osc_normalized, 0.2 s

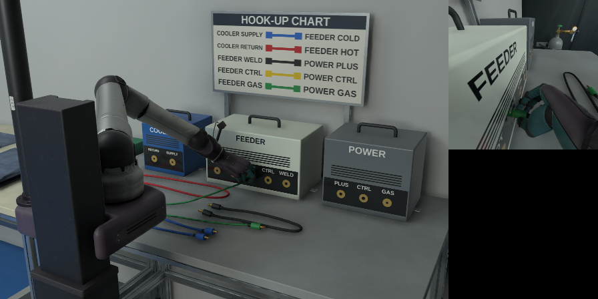R 691 -38 881, 59 -7 -80, -11 -99 1, 10, tips 11 34 123, 25 58 125, 3 61 125, -10 42 56, -22 42 51. Base. Camera -830 -843 1547, 82 48 -31, 50 -86 -2

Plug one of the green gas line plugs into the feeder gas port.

[-0.044, -0.006, -0.004, -0.001, 0.001, 0.039, 0.99, 0.000, 0.000, 0.000, 0.000, 0.000, 0.000, 0.000, 0.000, 0.000, 0.000, 0.000, 0.000, 0.000, 0.000, 0.000, 0.000, 0.000, 0.000]
